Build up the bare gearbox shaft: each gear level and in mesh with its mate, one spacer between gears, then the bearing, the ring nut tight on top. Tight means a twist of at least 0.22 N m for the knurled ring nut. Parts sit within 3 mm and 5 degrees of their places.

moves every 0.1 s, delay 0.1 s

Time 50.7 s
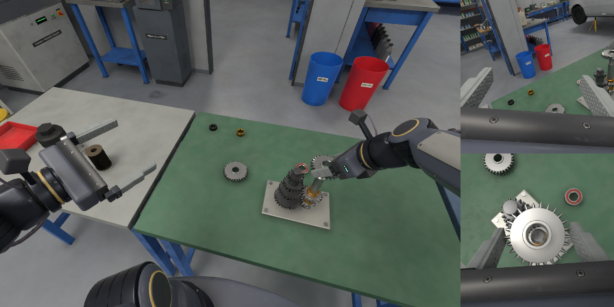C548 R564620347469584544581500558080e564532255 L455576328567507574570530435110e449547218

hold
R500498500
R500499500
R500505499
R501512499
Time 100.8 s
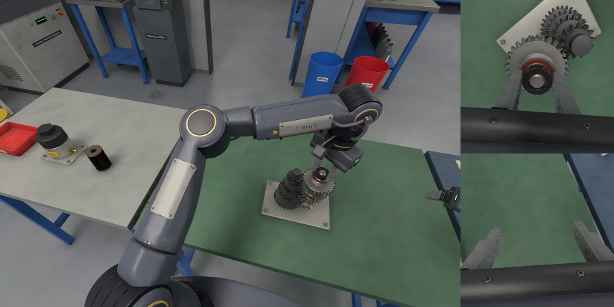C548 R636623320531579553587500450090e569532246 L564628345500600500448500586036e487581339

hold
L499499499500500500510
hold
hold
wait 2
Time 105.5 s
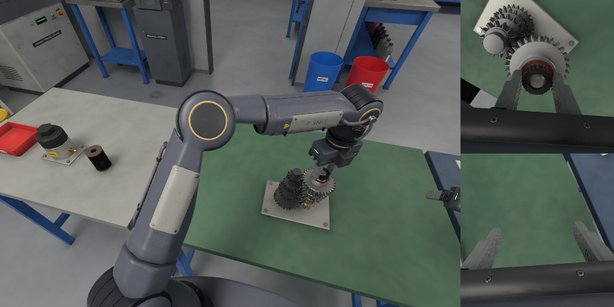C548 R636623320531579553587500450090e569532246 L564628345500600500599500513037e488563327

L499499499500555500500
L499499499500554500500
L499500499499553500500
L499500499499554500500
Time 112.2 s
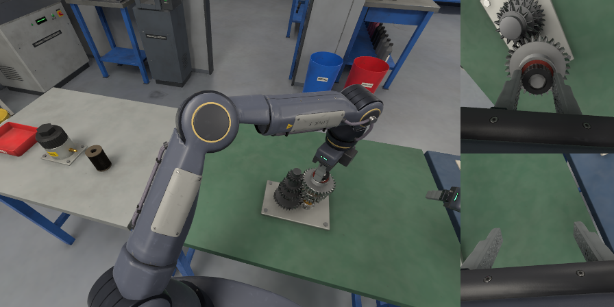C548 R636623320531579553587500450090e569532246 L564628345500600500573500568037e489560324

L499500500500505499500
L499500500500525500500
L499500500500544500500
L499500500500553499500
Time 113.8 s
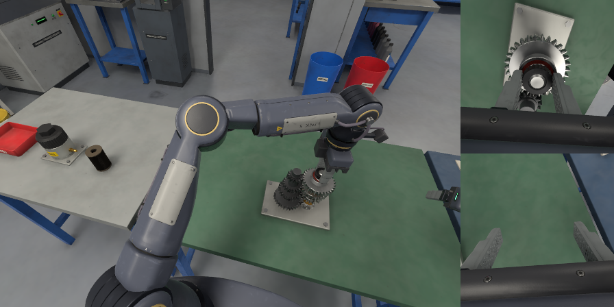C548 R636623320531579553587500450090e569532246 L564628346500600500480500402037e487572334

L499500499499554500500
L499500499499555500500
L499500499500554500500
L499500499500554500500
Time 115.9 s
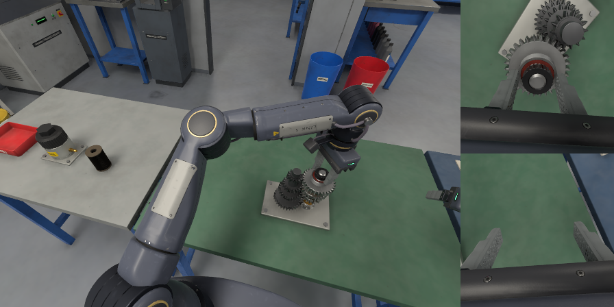C548 R636623320531579553587500450090e569532246 L564628345500600500464500593046e487582339

L499499500500451500500
L499499499500447500500
L499499499500445500500
L498499499500445500500e499496498
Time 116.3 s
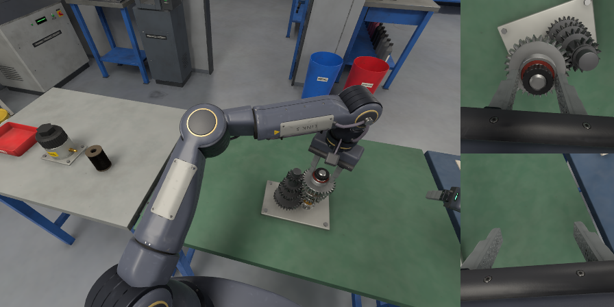C548 R636623320531579553587500450090e569532246 L564628345499600500410500544046e487579338

L498499500500446500500
L498499500500445500500
L499499499501445500500
L499499499501447500500
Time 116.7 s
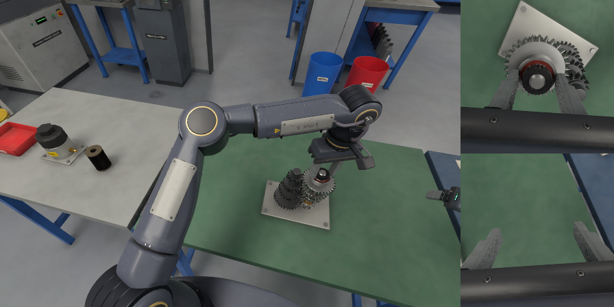C548 R636623320531579553587500450090e569532246 L564628346499600500403499475046e487577337

L499499499500446499500
L499499499500446499500
L499499500500447500500
L499499499500447500500
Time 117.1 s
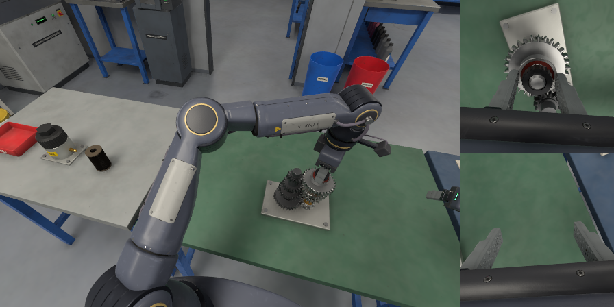C548 R636623320531579553587500450090e569532246 L564628346500600500458500409046e487573335

L498499499500446500500
L498499499501446500500
L499499500500446500500
L499499499500446500500
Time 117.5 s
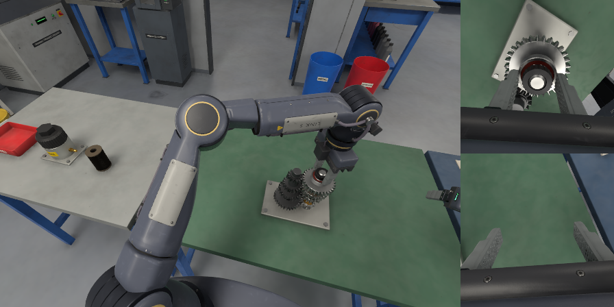C548 R636623320531579553587500450090e569532246 L564628345500600500527500404046e487570333

L499499499500446500500
L499499499500447500500
L498499500500446500500
L499499499501445500500
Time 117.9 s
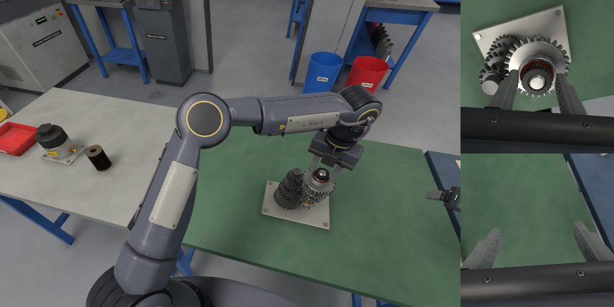C548 R636623320531579553587500450090e569532246 L564628346500600499592500460046e488566329

L499499499501446500500
L499500499500446500500
L498499499500446500500
L498499500500446500500
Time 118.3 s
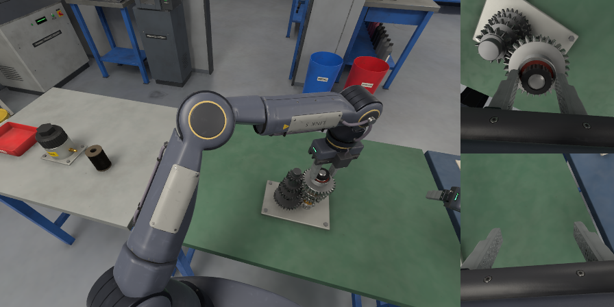C548 R636623320531579553587500450090e569532246 L564628345500600500596500529046e488563327

L499499499500460500500
L499499499500481500500
hold
L498499499500500500460
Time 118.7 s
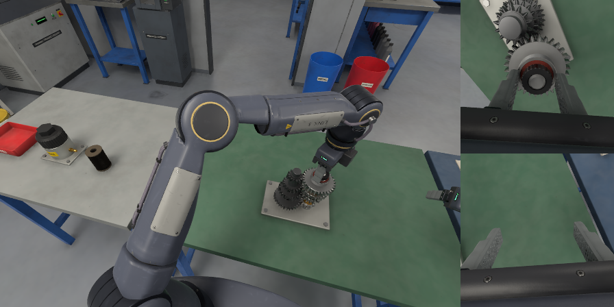C548 R636623320531579553587500450090e569532246 L564628346500600500573500569046e489561324

L498499499500501500460
L499499499500501500460
hold
hold
L499500500500500500463
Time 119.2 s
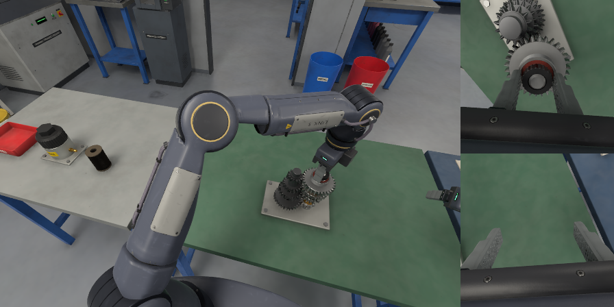C548 R636623320531579553587500450090e569532246 L564628345500600500573500568037e489561324

hold
L499500500500513500500
L499500500500535500500
L499500500500549499500
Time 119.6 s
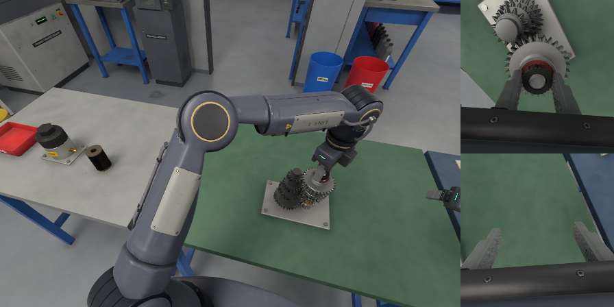C548 R636623320531579553587500450090e569532246 L564628346500600500587500550037e489562325

L499500500500554499500
L499500500500554500500
L499500500500554500500
L499500500500555499500
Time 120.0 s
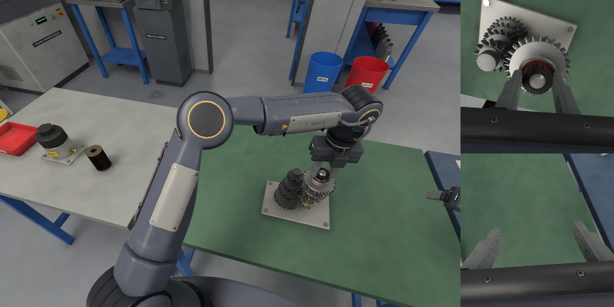C548 R636623320531579553587500450090e569532246 L564628346500600500598500483037e488565328

L499500500500553499500
L499500500500555500500
L499500500500554500500
L499500499500554499500
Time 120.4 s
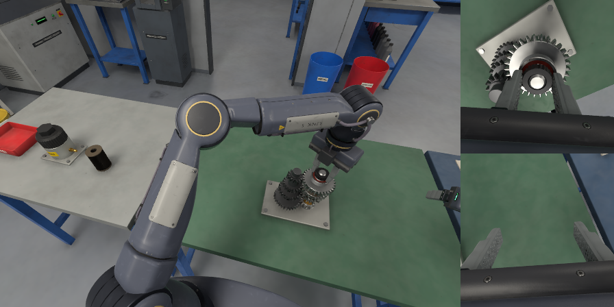C548 R636623320531579553587500450090e569532246 L564628346499600500549500413037e487569332

L499500499500555499500
L499500499500555500500
L499500499499555500500
L499500499499555500500
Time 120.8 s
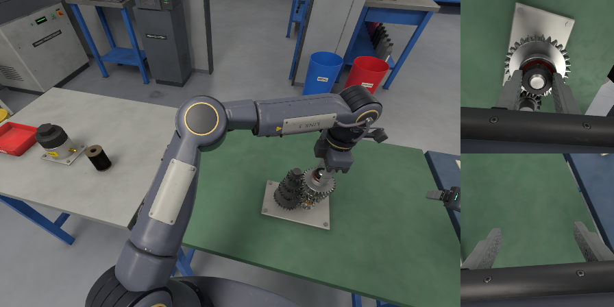C548 R636623320531579553587500450090e569532246 L564628346500600500471500404037e487573335

L499500499500553500500
L499500499500553500500
L499500499499554500500
L499500499499554500500
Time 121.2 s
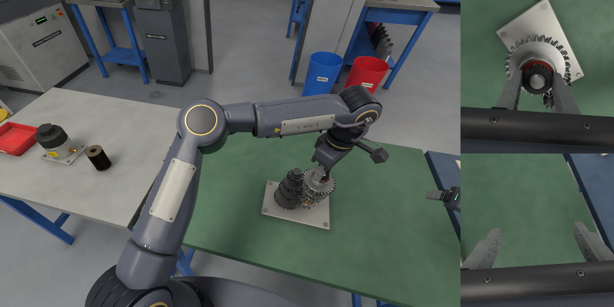C548 R636623320531579553587500450090e569532246 L564628346500600500411500454037e487576337

L499500499500554500500
L499500499500554500500
L499500499500554500500
L499500499500553500500
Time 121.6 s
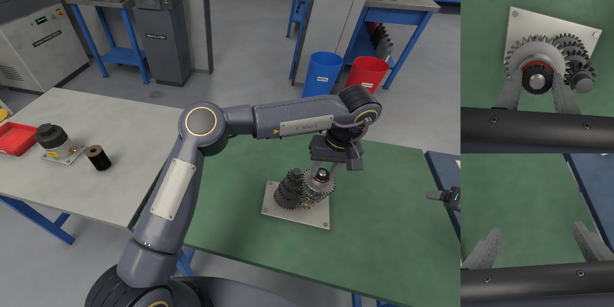C548 R636623320531579553587500450090e569532246 L564628346500600500405500530037e487579338

L499500499500555500500
L499500499500554500500
L499500499500553500500
L499500499500541500500
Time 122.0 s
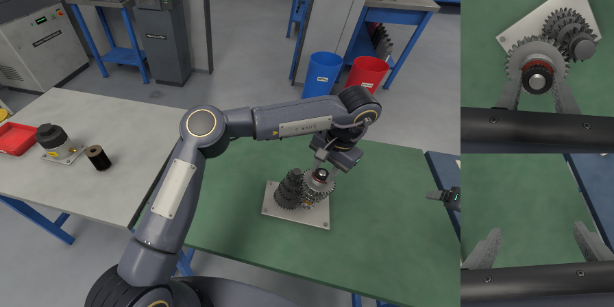C548 R636623320531579553587500450090e569532246 L564628346500600500446500584037e487581339

L499500499500520500500
hold
hold
L499500499500500500510
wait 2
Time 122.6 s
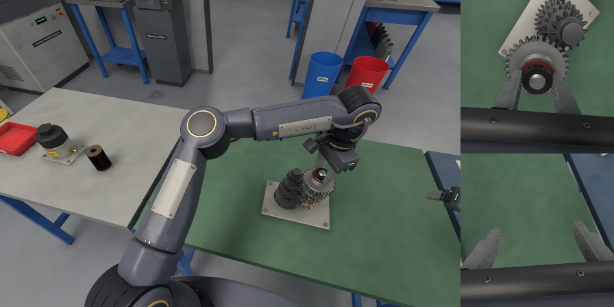C548 R636623320531579553587500450090e569532246 L564628346500600500471500596037e487582340

hold
hold
hold
L498499499500495500500
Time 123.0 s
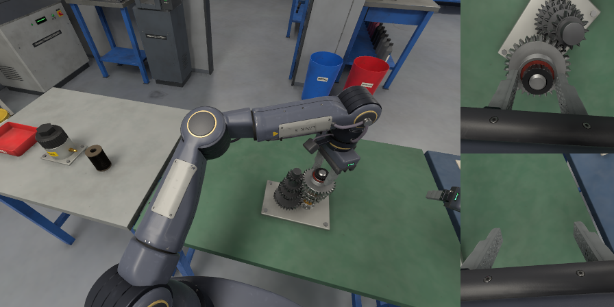C548 R636623320531579553587500450090e569532246 L564629345500600500471500596047e487583340

L498499499500475500500
L499499500500456500500
L499499500500447500500
L499499499500446500500
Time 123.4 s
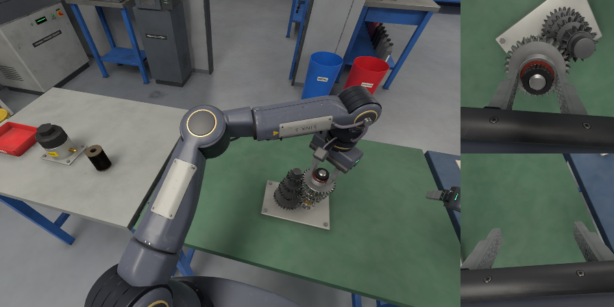C548 R636623320531579553587500450090e569532246 L564629346500600500426500568047e487581339

L498498499500446500500
L498498499500446500500
L499499500500447500500
L499499499500447500500
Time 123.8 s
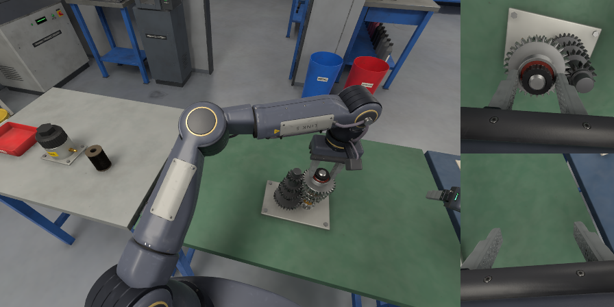C548 R636623320531579553587500450090e569532246 L564628345500600500400500505047e487578338

L499499499501446500500e499496498
L499500499501445500500
L499500499500446500500
L498499499500445500500
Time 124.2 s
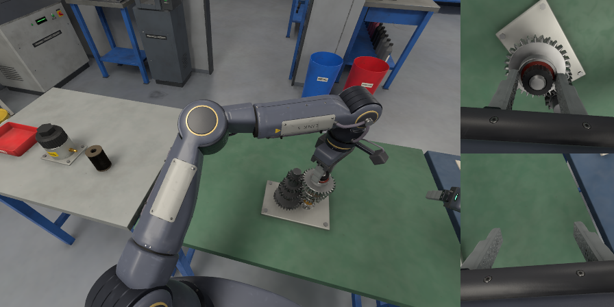C548 R636623320531579553587500450090e569532246 L564629345499600500434499425047e487575336

L498499500500446499500
L499499500500446499500
L499499499500446500500
L499499499501446500500
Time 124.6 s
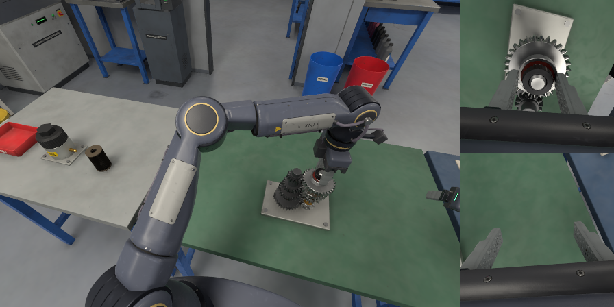C548 R636623320531579553587500450090e569532246 L564629346500600499496499400047e487572335

L499499499501445500500
L498499499500446500500
L499499499500445500500
L499499499500446500500
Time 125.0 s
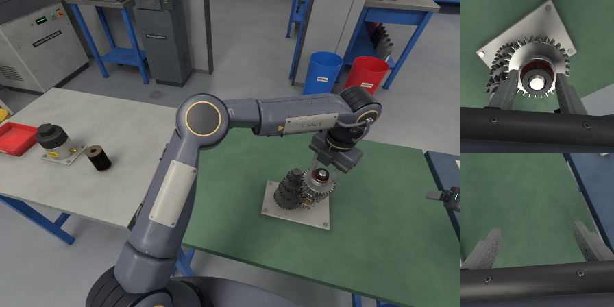C548 R636623320531579553587500450090e569532246 L564629345500600500576500435047e487568331

L499499499500446500500
L498499500500446500500
L498499500500446500500
L499499499500446500500
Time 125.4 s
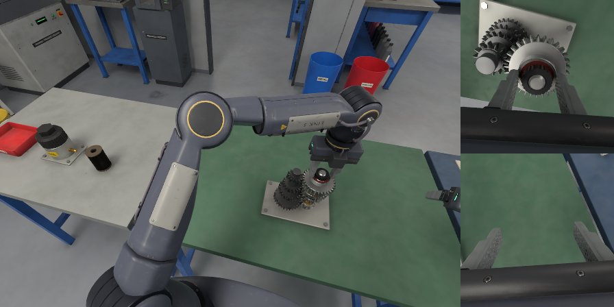C548 R636623320531579553587500450090e569532246 L564629346500600500600500508047e488564328

L499499499500445500500
L498499499501451500500
L498499499501470500500
L499499499500490500500
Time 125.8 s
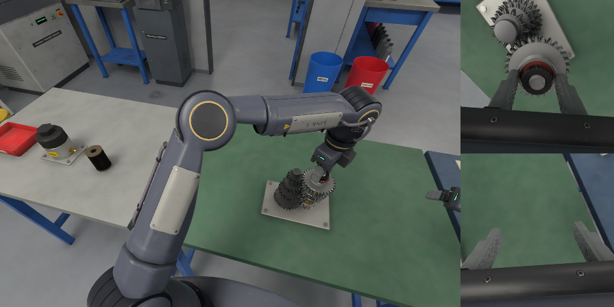C548 R636623320531579553587500450090e569532246 L564629345500600501574500567047e489561325

hold
L499500499500500500460
L498500499500501500460
L498499499500501500460
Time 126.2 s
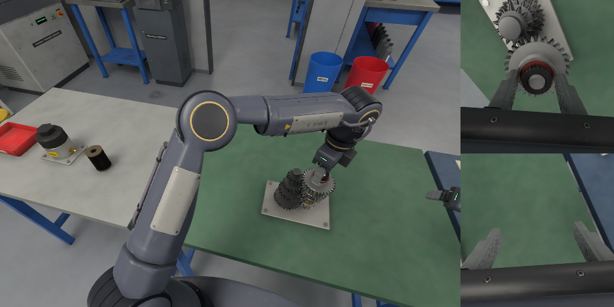C548 R636623320531579553587500450090e569532246 L564629345500600500573500568047e489562325

hold
hold
hold
hold
L499500499500500500460
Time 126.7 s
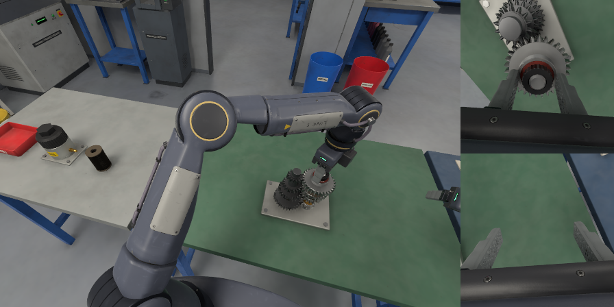C548 R636623320531579553587500450090e569532246 L564629346500600500573500568037e489562325

hold
hold
L499500499500505500500
L499500499500524500500
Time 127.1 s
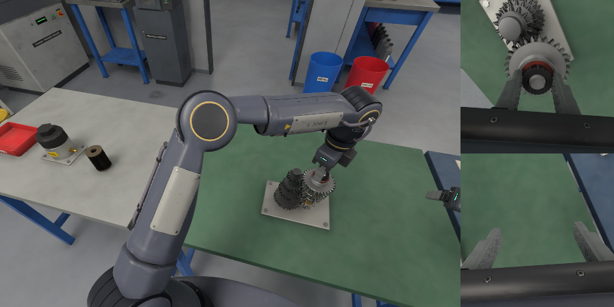C548 R636623320531579553587500450090e569532246 L564629346500600500574500567036e489562325

L499500499500544500500
L499500499500553500500
L499500499500555500500
L499500499500556500500
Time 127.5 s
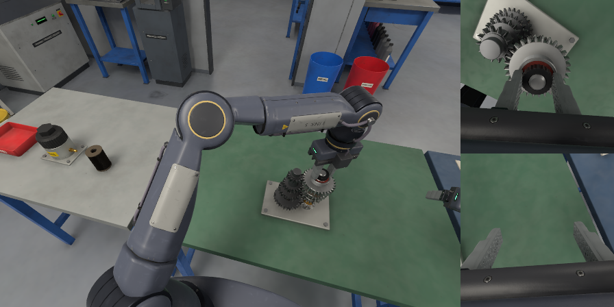C548 R636623320531579553587500450090e569532246 L564629345500600500600500502036e488565328

L499500499500556500500
L499500499500556500500
L499500499500556500500
L499500499500554500500
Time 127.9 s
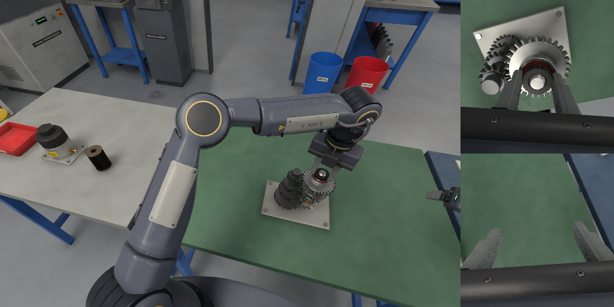C548 R636623320531579553587500450090e569532246 L564629345500600500570500428036e487568332

L499500499500554500500
L499500499500554500500
L499500499500554500500
L499500499500556500500
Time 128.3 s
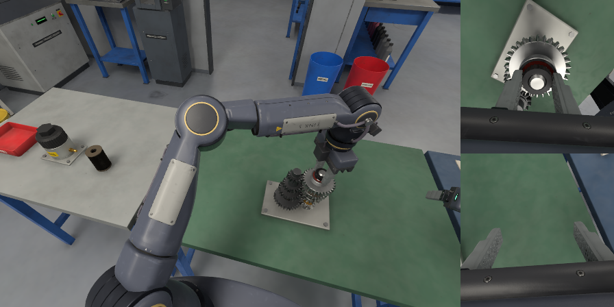C548 R636623320531579553587500450090e569532246 L564629345500600500508500400036e487571334

L499500499500556500500
L499500499500555500500
L499500499500555500500
L499500499500555500500
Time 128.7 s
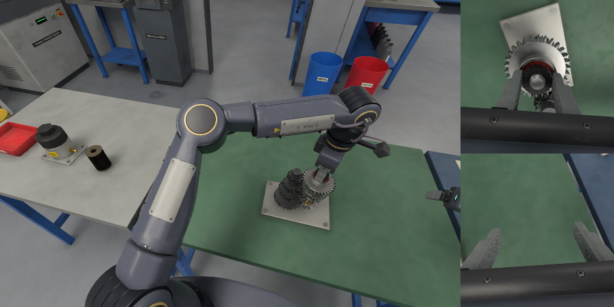C548 R636623320531579553587500450090e569532246 L564629345500600500433500426036e486575336

L499500499500554500500
L499500499500555500500
L499500499500553500500
L499500499500546500500
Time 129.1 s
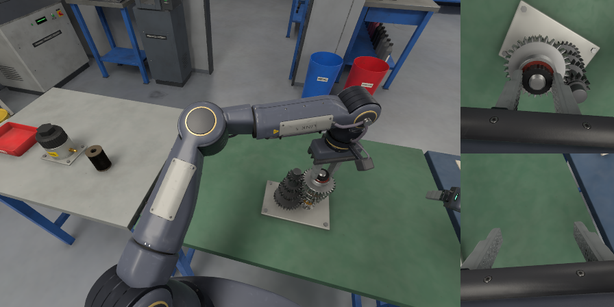C548 R636623320531579553587500450090e569532246 L564629345500600500400500506036e487579338

L499500499500535500500
L499500499500525500500
L499500499500519500500
L499500499500516500500
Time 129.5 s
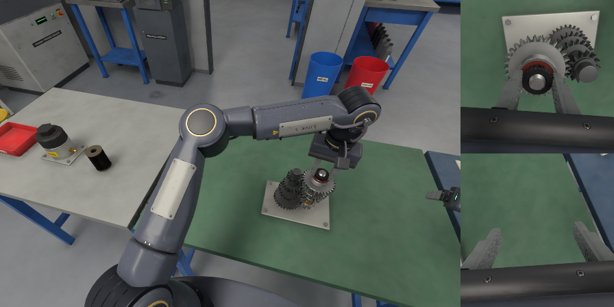C548 R636623320531579553587500450090e569532246 L564629346500600500409500542036e487580339

L499500499500515500500
L499500499500511500500
L499500499500508500500
L499499499500499500500
